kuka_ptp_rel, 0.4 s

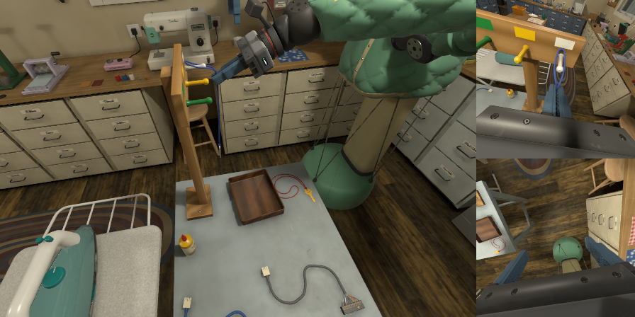R joints 115 22 -91 93 -67 97 -108, 737 52 415, 0 0 -100, 0 -100 0, 110. L joints -27 120 29 114 55 -37 71, 841 443 390, 88 -1 -47, -1 -100 0, 3. Torso joints 610. Camera 871 926 629, -9 -68 -73, -98 18 -4

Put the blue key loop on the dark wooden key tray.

R: PTP_REL {A1 0.08, A2 -0.02, A3 0.06, A4 -0.20, A5 0.09, A6 0.15, A7 -0.13}
L: PTP_REL {A1 10.55, A2 1.96, A3 -3.78, A4 -1.47, A5 26.46, A6 -6.18, A7 -19.82}
L: GRIP(0.0)
SET_torso({t1 -2.2})
